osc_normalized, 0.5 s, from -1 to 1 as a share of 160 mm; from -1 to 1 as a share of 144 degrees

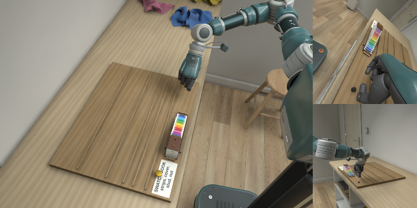R 376 -278 60, 0 -1 -100, 16 99 -1, 13, tips 17 26 106, 17 66 108, 6 43 74, -10 40 65, -21 39 59. Base. Camera 442 506 815, 6 -65 -75, -98 -17 7

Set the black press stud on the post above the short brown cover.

[-0.012, -0.079, -0.177, 0.002, 0.003, 0.066, 0.73, 0.001, -0.002, 0.006, 0.002, 0.025, 0.004, 0.000, 0.006, 0.006, 0.000, 0.000, 0.012, 0.000, 0.000, 0.006, 0.000, 0.000, 0.000]
